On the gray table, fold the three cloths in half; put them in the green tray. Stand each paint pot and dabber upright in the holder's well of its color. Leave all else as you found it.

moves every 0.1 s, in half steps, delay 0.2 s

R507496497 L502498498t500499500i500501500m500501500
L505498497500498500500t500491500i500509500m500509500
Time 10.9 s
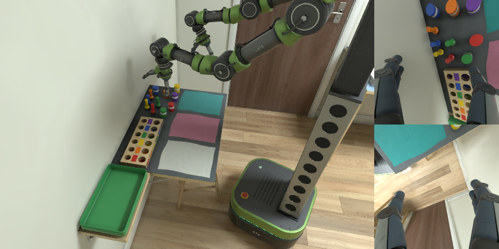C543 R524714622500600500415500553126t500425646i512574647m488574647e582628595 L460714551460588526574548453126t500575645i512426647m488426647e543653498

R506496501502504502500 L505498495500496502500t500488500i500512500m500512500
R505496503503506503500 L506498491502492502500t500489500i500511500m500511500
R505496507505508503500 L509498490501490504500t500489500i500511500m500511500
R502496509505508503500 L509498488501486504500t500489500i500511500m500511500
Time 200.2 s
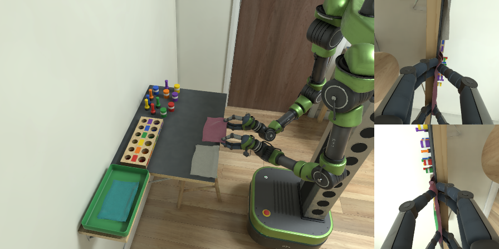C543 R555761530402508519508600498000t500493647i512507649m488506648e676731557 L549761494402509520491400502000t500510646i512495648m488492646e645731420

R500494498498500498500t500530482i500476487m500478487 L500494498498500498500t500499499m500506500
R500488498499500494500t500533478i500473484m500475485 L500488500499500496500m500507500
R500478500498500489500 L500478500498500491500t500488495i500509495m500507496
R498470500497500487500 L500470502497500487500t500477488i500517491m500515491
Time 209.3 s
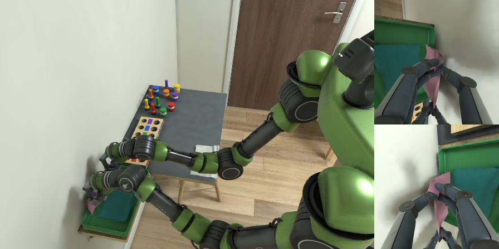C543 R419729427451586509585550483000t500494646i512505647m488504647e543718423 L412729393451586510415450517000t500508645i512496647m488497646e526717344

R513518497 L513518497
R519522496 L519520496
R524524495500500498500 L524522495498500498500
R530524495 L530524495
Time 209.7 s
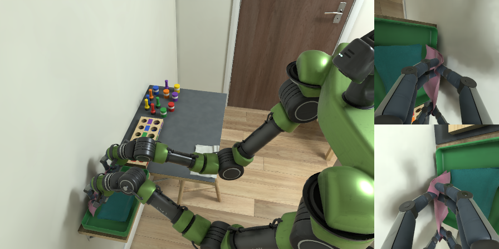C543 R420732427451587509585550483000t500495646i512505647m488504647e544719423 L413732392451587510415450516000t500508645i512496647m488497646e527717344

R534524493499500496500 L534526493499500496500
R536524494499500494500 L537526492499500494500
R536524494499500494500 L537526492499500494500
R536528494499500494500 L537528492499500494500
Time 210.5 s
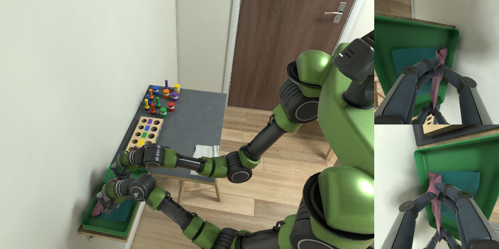C543 R430741425455589509587545483000t500495646i512505647m488504647e552724423 L423741390455589509413455517000t500508645i512496647m488497646e535722340

R528528494 L528528494499500496500
R526524496 L526526496
R521522497498500498500 L522524495498500498500
R517516498 L517518496
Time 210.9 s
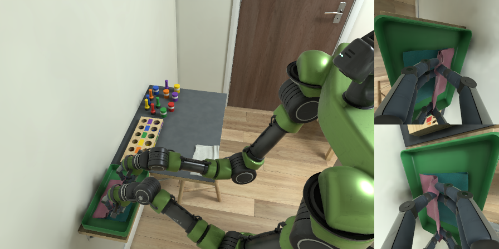C543 R435746424457590508588544483000t500495646i512505647m488504647e557726423 L428746390457590508412457517000t500508645i512496647m488497646e539724339

R513512497 L513512497
R509508498
hold
hold
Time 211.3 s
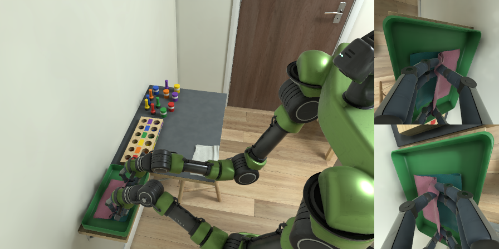C543 R437749423458590508589543483000t500495646i512505647m488504647e560727423 L431749389458591508411457517000t500508645i512496647m488497646e542726337

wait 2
R502496500t500530480i500476486m500478487 L502496500t500472482i500524486m500519489
R502492500t500517489i500488492m500489493 L502494500t500484490i500511492m500508494
R504492499t500495497i500507498m500508498 L504492499t500504498i500492498m500490499
R506490499t500482499i500515499m500516499 L506492499t500516501i500481500m500483501
R509490498t500480500i500519500m500519500 L509490498t500519502i500480501m500479502
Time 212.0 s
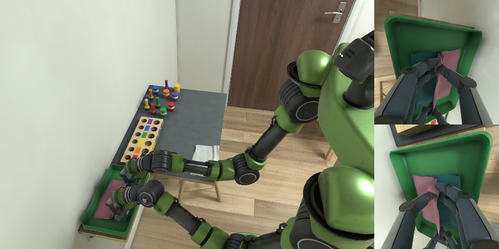C543 R437749423458590508589543483000t500494646i512505647m488505646e560727423 L431749389458591508411457517000t500507645i512496647m488496645e542726337

R509490498t500483501i500516501m500516501 L511490498t500516502i500484501m500484502
R511490496t500493501i500508501m500507501 L511490496t500506500i500493500m500493501
R513490497t500499501i500502501 L513490497i500499500
R515488495 L515488497t500499500
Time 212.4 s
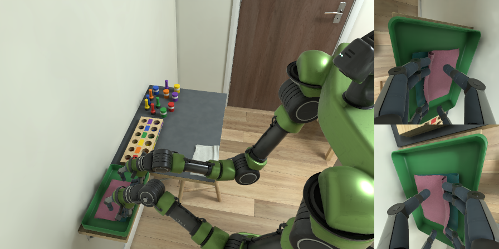C543 R438748423458590508589543483027t500477645i512521646m488521646e561727423 L432748389458590508411457517028t500524646i512478647m488478647e542726337

R517486496t500501500i500499500 L517486498
R521484497 L519482496
R521480497 L522478495
R517476496 L518476494
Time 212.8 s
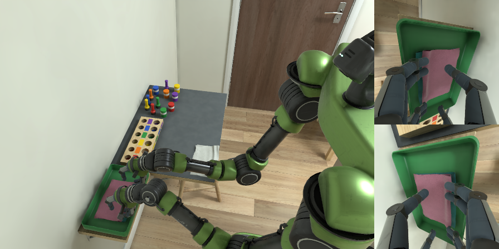C543 R440746423458590508589543483031t500475646i512524647m488523646e562728423 L434746388458590508411457518031t500525645i512477647m488477647e543727337

R513472495501502504500 L514474493501500504500
R513464495503500507500 L512466491503500507500
R518458492504500511500 L516458485502500511500
R531450491503500515500 L529450482503500515500
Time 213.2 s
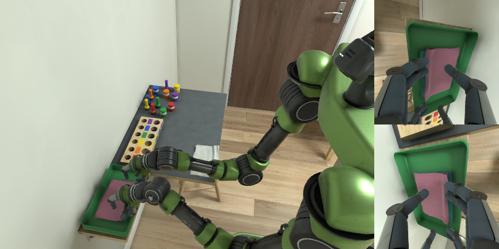C543 R443743422458590508589543483030t500476645i512523647m488523646e563728423 L436743388458590508411457517030t500524646i512477647m488477647e545727336

R544452487504500519500 L540452478504500519500
R550464487504500526500 L550464481504500526500
R554482488506500528500 L553482483506500528500
R558494489505500530500 L558494489505500530500
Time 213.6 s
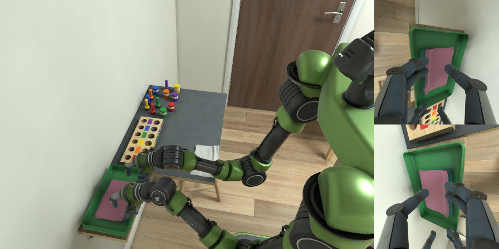C543 R447735421451587510585550483030t500476645i512523647m488523646e568730423 L440736385451587510415450517030t500524646i512477647m488477647e549729333

R562500488505500532500 L560500489505500532500
R567504486507500532500 L567502486505500532500
R573506484507500532500 L573504486505500532500
R578506483507500530500 L579506485507500532500
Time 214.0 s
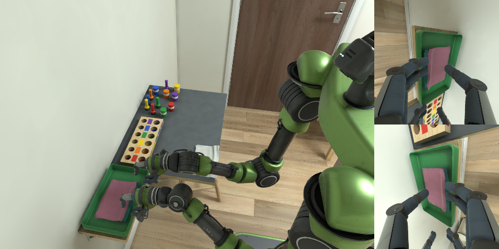C543 R456733419437577512576564485030t500476645i512523647m488523646e583733424 L448733383438577512424436515030t500524646i512477647m488477647e562732326

R584506482505500530500 L584508484507500530500
R584508482505500530500 L586510485505500530500
R586510483505500530500 L586510485506500528500
R586512483506498528500 L586510485504502528500
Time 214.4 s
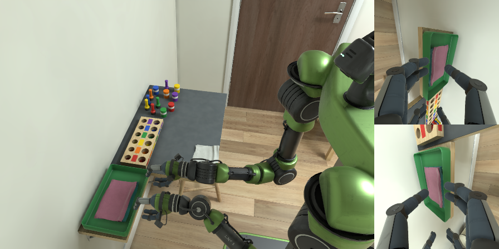C543 R469734416424563516562578487030t500476645i512523647m488523646e605733430 L462734380424563515438422512030t500524646i512477647m488477647e579733312

R584512482506498526500 L586510485504502526500
R582510484505498524500 L584510484504502526500
R579510485505500524500 L579510485505500524500
R573510486503500521500 L573512486505500522500
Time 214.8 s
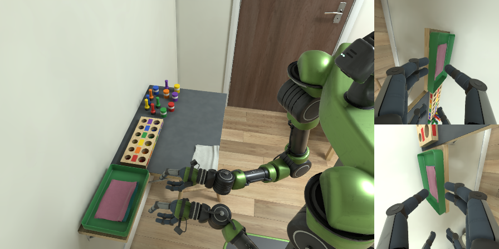C543 R481736414416552517551586490030t500476645i512523647m488523646e616730436 L474736378416552516449415510030t500524646i512477647m488477647e587731303

R564510488504500519500 L564512488504500517500
R554510490503500515500 L556512490503500515500
R545510492501500513500 L545508490501500513500
R537508492502500511500 L537506492502500511500
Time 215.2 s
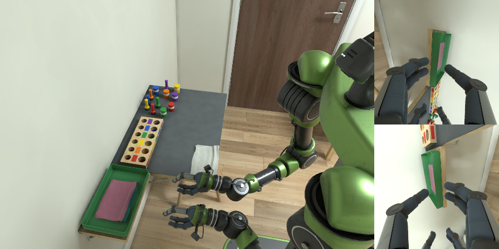C543 R493737411410541518540591492030t500476645i512523647m488523646e624727444 L486737375410541518460409508030t500524646i512477647m488477647e590728292

R528506494 L528506494
R517504496501500504500 L517504496501500504500
hold
R504500499
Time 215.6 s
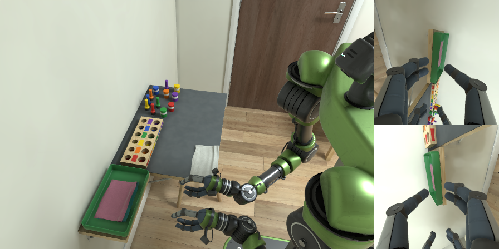C543 R500738410408535518534594493030t500476645i512523647m488523646e625725450 L493738374408535518466406507030t500524646i512477647m488477647e590727286

L502500500
hold
hold
B499498500
B495491500
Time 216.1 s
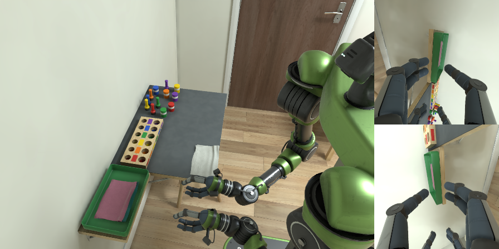C543 R501739410408534518533594493030t500476645i512523647m488523646e626725451 L494739374408534518467406507030t500524646i512477647m488477647e589727286

B490481499
B485471499
B481462498
B477454498
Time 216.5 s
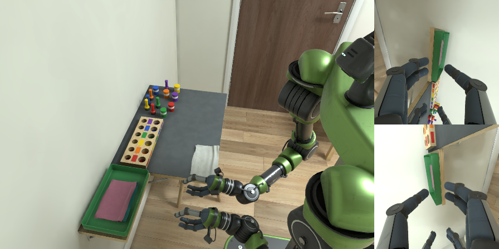C543 R503739412408534519534594494030t500476645i512523647m488523646e628725454 L496739376408534518466406506030t500524646i512477647m488477647e592727289

B474448498
B472444498
B470441498
B469440498
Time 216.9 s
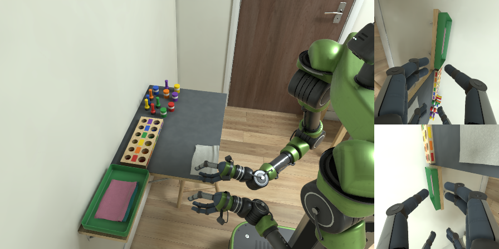C543 R517739430408534519533594493030t500476645i512523647m488523646e642725471 L509739395408534519467406507030t500524646i512477647m488477647e604727306

B470441497
B471444497
B473447498
B476453498
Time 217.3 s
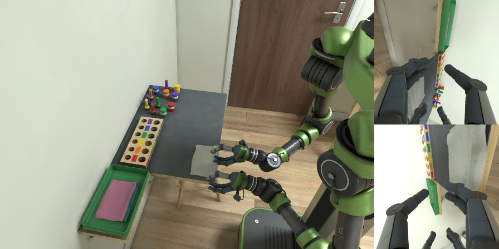C543 R535739454408534519533594493030t500476645i512523647m488523646e660725493 L527739418408534519467406507030t500524646i512477647m488477647e621727329

B481461498
B485469499
B489478499
B494488500
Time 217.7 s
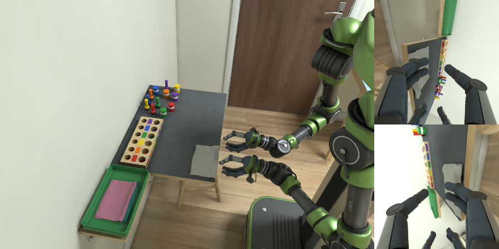C543 R551738474408534520533594492030t500476645i512523647m488523646e677725514 L543738439408534520467406508030t500524646i512477647m488477647e637727349

hold
hold
hold
hold
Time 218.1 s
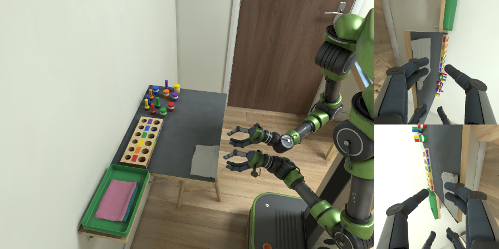C543 R554739478408534520533594493030t500476645i512523647m488523646e679725517 L546739442408534520467406507030t500524646i512477647m488477647e639727352

hold
R502504498501500504500t500496500i500504500m500504500 L502504498501500504500t500504500i500496500m500496500
R501512494501500506500t500490500i500510500m500510500 L503512495501500506500t500510500i500490500m500490500
R500522492502498511500 L502522490502498511500
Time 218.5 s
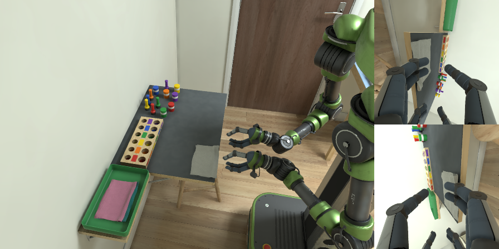C543 R553739478408534520533594493030t500476645i512523647m488523646e679725517 L546739442408534520467406507030t500524646i512477647m488477647e639727352

R500530490503498515500 L503530488503498515500
R500538490504498519500 L503538488503498521500
R501542488505498524500 L503542488505498524500
R500544490505498524500 L502544490505498524500
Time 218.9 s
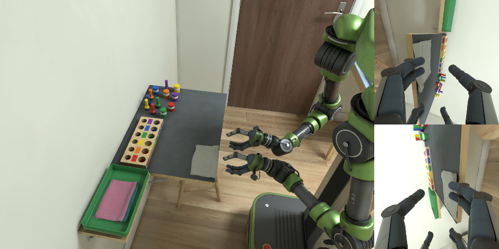C543 R553741477406529520528596494048t500467645i512532647m488532647e677725516 L546741441406529520471404506048t500533646i512468647m488468647e639727352

R500546490505498524500 L502546492505498524500
R499552494505498522500 L503552497505498522500
R501556496505498522500 L502556498503500521500
R500558500504498519500 L500558500504500519500
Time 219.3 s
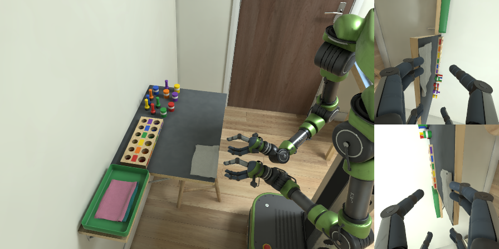C543 R553749475403514520514599497050t500466645i512533647m488533647e672728513 L546749439403514519486401503050t500534646i512467647m488467647e638728356

R500556500502500517500 L498556500502500517500
R498548500501500513500 L498548502503500513500
R498536500502500509500 L498536502502500509500
R498522500 L500522500
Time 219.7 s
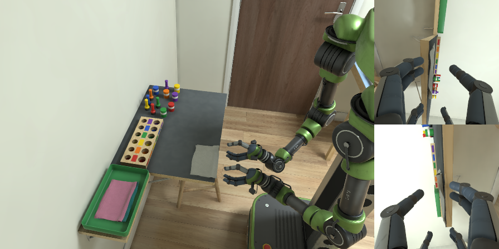C543 R553758475402503519503600499050t500466645i512533647m488533647e667730507 L546758439402503519497400501050t500534646i512467647m488467647e635730363

hold
hold
hold
hold
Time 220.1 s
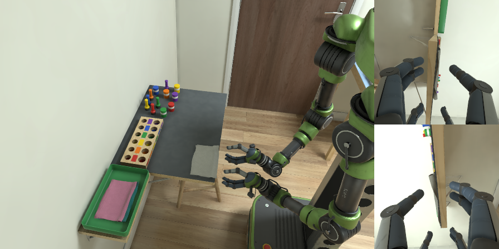C543 R553762475402500519500600500050t500466645i512533647m488533647e665731506 L546762439402500519500400500050t500534646i512467647m488467647e634731365

R500498500498500498500 L498498502498500498500
R500498502499500496500 L496498501499500496500
R497496503498500489500 L494496501498500489500
R495496503497500485500 L492494498497500485500
R491494502496500481500 L492494500496500481500
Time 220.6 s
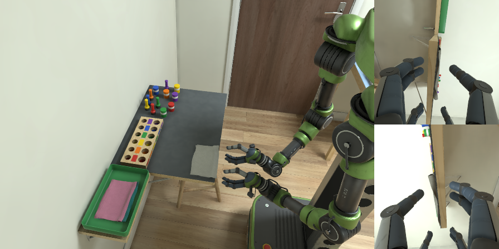C543 R552762475402501519501600499050t500466645i512533647m488533647e665731506 L545762439402501519499400501050t500534646i512467647m488467647e634731365

R489492502495500476500 L490492500495500476500
R489492504496500474500 L487492501496500474500
R488492506494500472500 L487492501494500472500
R487492505494500472500 L487492501494500472500
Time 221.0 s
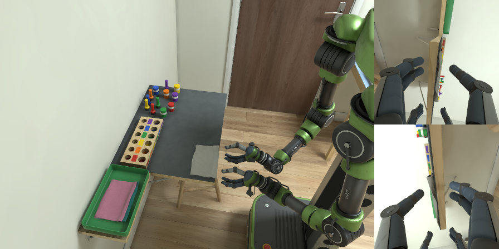C543 R551761475402511519511599498050t500466645i512533647m488533647e668730508 L544761439402511519489401502050t500534646i512467647m488467647e636730362

R485492503495500470500 L487492501494500472500
R483492502495500470500 L487492501495500470500
R483492502495500470500 L487492501495500470500
R481492504494500472500 L489492504495500470500
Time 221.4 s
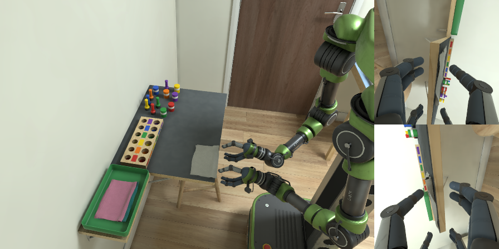C543 R549761476406527519527596494050t500466645i512533647m488533647e672729509 L542761439405527518473404506050t500534646i512467647m488467647e638729359

R481492504494500472500 L489492502496500472500
R479492503494498474500 L489492502496500472500
R481494504496498474500 L489494502496500474500
R479498503497500479500 L487500503497500479500
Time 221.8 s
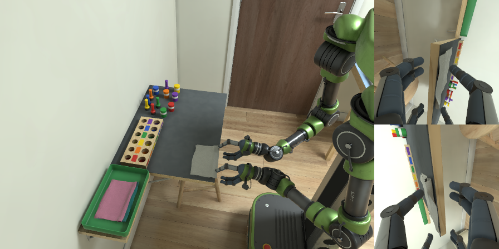C543 R546760477412543518542590491050t500466645i512533647m488533647e673728509 L539760440411543517457410508050t500534646i512467647m488467647e640728358

R479504503498500483500 L485506505498500483500
R483514502498500489500 L487516503498500489500
R489522502 L489522502
R496526501498500498500 L496526501498502498500
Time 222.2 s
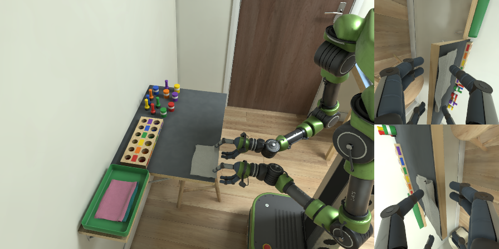C543 R542760477418555516554584489050t500466645i512533647m488533647e673729506 L537760440418555516446416510050t500534646i512467647m488467647e641729360

R498524502 L500522500
R500514500 L500514500
hold
R502502498 L502502500
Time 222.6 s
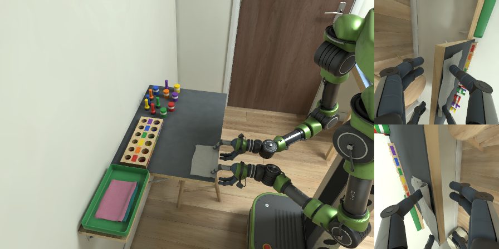C543 R541764478419557516556582489050t500466645i512533647m488533647e671729505 L536764440419557516444418511050t500534646i512467647m488467647e641729361

R504500499
R509500498 L504500499
R513500499 L507500497
R515500497t500501500 Lt500499500
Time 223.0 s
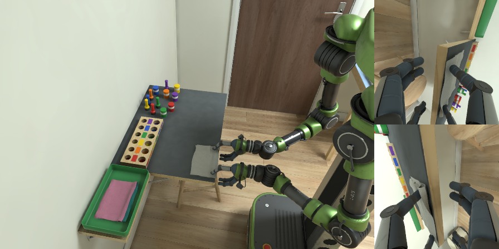C543 R541765478419557516556582489051t500465645i512533647m488533647e671729505 L536765440419557516444418511050t500535646i512467647m488467647e640729361

R515500497 L509500498
R515500497
R515500497 L506500499
R513500499t500502500 L506500499
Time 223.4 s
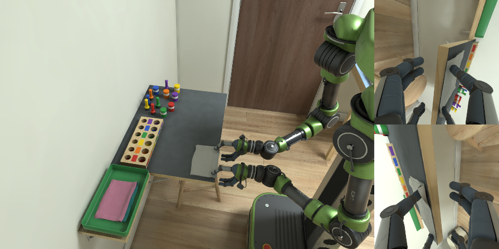C543 R543765477419557516556582489051t500465646i512533647m488533647e672729506 L537765440419557516444418511051t500535646i512467647m488467647e641729360

R509500498
hold
R504500499 Lt500498500
Rt500503500
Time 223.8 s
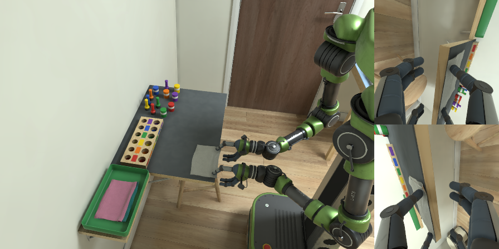C543 R545765477419557516556582489051t500465646i512533647m488533647e673729507 L538765440419557516444418511051t500535646i512467647m488467647e641729360

Lt500497499
hold
Rt500504499
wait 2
R500496500500500498500t500501500i500495500m500495500 L500496500500500498500t500495500i500505500m500505500
R500494500499500496500 L500492500
R498490500i500495500m500495500 L500490500499500496500i500505500m500505500
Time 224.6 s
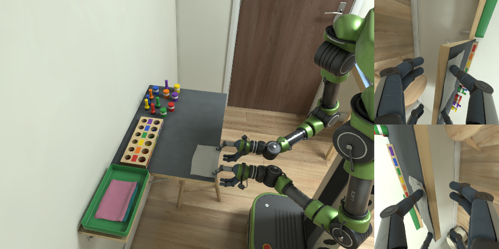C543 R545765477419557516556582489051t500465645i512533647m488533647e673728507 L538765440419557516444418511050t500535645i512467647m488467647e641729360

R498490500499500496500i500495500m500495500 L500490500499500496500t500495500i500506500m500506500
R498490500499500496500i500495500m500495500 L498490502499500496500t500495500i500506500m500506500
R498490500499500496500i500495500m500495500 L498490502499500496500t500495500i500506500m500506500
R498490502499500496500t500499500i500495500m500495500 L498490502499500496500t500495500i500506500m500506500
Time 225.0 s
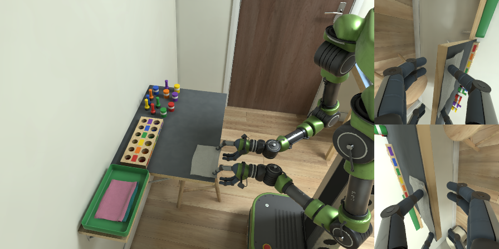C543 R545764477421559515558580488043t500466646i512526647m488526647e673729507 L538764440421559516442419512038t500529645i512474647m488474647e641729360

R496490501499500496500i500495500m500495500 L498492502499500496500t500495500i500506500m500506500
R496492501499500496500i500495500m500495500 L498492500499500496500t500495500i500506500m500506500
R496492499499500496500i500495500m500495500 L498492500499500494500t500495500i500506500m500506500
R498492500499500496500i500495500m500495500 L496490499t500495500i500506500m500506500
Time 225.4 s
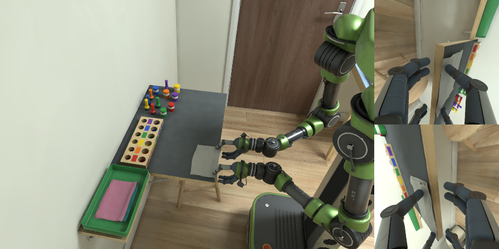C543 R544763477422561515560579488039t500465646i512521647m488522647e673729507 L537762440422561515440421512027t500524645i512480647m488480647e641729361

R498490502499500496500i500495500m500495500 L496490501499500496500t500495500i500506500m500506500
R498490502499500496500i500494500m500495500 L496492501499500496500t500495500i500506500m500506500
R498492502499500496500i500494500m500495500 L498492502499500496500t500495500i500506500m500506500
R496492499499500496500i500494500m500495500 L498492500499500496500t500495500i500506500m500506500
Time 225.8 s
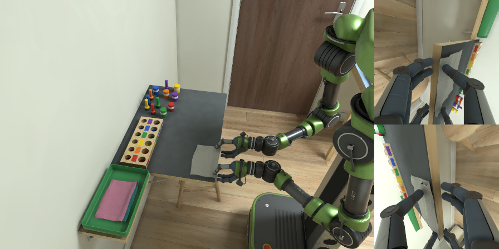C543 R544761477424563515562577487034t500465646i512516647m488516647e673729506 L537761440424563515438423513015t500519646i512487647m488487647e641729361

R496492499499500496500i500494500m500495500 L498492500499500496500t500495500i500506500m500506500
R496492501499500494500i500494500m500495500 L498492502499500496500t500495500i500506500m500506500
R498492502i500494500m500495500 L498492502499500496500t500495500i500506500m500506500
Rm500495500 Lt500494499i500504499m500506499
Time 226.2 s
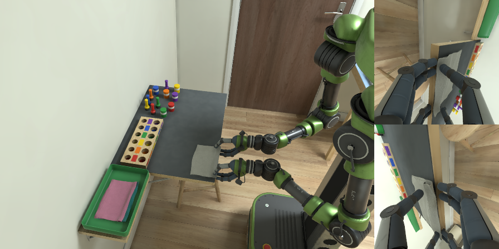C543 R543760477426566514564575487027t500465646i512508647m488510647e672729505 L536760440426566515436424513002t500513646i512494647m488494647e641729362

R500494500t500504500i500497499m500498499 L498494500t500494500i500502499m500502499
Rt500507499i500495497m500496498 Lt500493499i500502498
Rt500507499i500494497 Lt500493497i500509496m500509496
R500498500t500506499m500497499 Lt500493496m500511496
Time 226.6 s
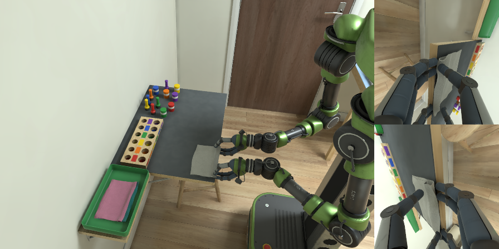C543 R543759477427567514565574487021t500468645i512506647m488506646e672729505 L536759440427567514435425513000t500510647i512493648m488493648e641729362

Ri500494498m500497499
Ri500494498 Lt500494497
Rt500502499i500494498m500497499 Li500509497
Rt500502500i500494498
Rm500497500
Ri500494498
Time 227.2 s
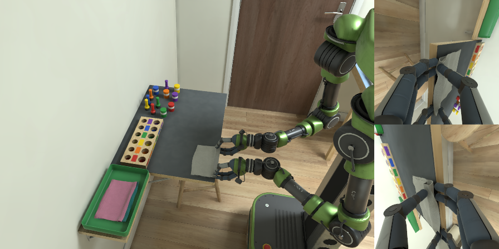C543 R543759477427567514565574487012t500474644i512504647m488503645e672729505 L536759440427567514435426513000t500509645i512494648m488494648e641729362

Rt500501500i500493498m500496500
Rt500501500i500493498m500496499
Rt500502500
Ri500493498m500496499
hold
Rt500502500m500495499
Ri500493497
Rm500495498
Rt500501500m500494498
Rt500501500
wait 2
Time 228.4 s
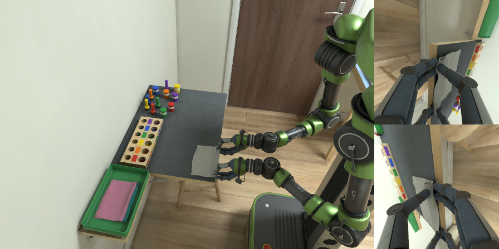C543 R544759477427567514566574487005t500479644i512502647m488501647e673729505 L536759440427567514435426513000t500509645i512495648m488495648e641729362

R496498501t500501500 L498496500
R496496501 L500496500
R498494500 L502494500
R498492500 L502494500
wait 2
